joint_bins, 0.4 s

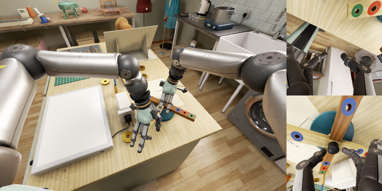R joints 99 7 -121 59 -59 31 -30, 651 -38 109, -4 20 -98, -100 2 5, 41, tips 0 -31 145, 23 97 134, 0 29 147, -23 102 129. L joints 95 30 -96 115 -66 18 -38, 396 4 173, -25 -33 -91, 80 -60 0, 35, tips 0 27 145, 23 -102 129, 0 -25 147, -23 -100 132. Torso joints 933. Base. Head 8 46. Camera 137 12 672, 68 10 -72, 14 -99 0

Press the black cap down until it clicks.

127 128 128 127 129 127 128 85 128 128 128 128 129 127 128 128 128 128 128 128 128 128 128 128 128 128 128 69 128 128 128 128 128 128 128 128 128 128 128 128 128 128 128 128 128 128
